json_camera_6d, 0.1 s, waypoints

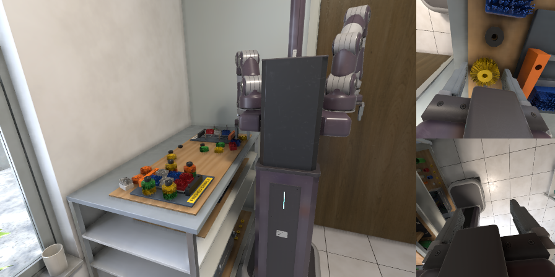R 753 -112 1180, 5 95 31, 92 7 -37, 94. L 233 -9 1476, 5 95 30, -89 -9 45, 70. Base. Camera 494, -5 -95 -31
{"right": {"position": [0.753, -0.112, 1.180], "rotation": [0.376, -0.308, 0.874, 0.925, 0.071, -0.373], "gripper": 0.094}, "left": {"position": [0.233, -0.009, 1.476], "rotation": [-0.454, 0.296, -0.841, -0.889, -0.092, 0.448], "gripper": 0.070}, "base": [0.000, 0.000, 0.000]}

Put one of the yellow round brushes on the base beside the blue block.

{"right": {"position": [0.752, -0.112, 1.180], "rotation": [0.376, -0.308, 0.874, 0.925, 0.071, -0.373], "gripper": 0.094}, "left": {"position": [0.233, -0.009, 1.476], "rotation": [-0.452, 0.298, -0.841, -0.891, -0.098, 0.444], "gripper": 0.066}, "base": [0.000, 0.000, 0.000]}
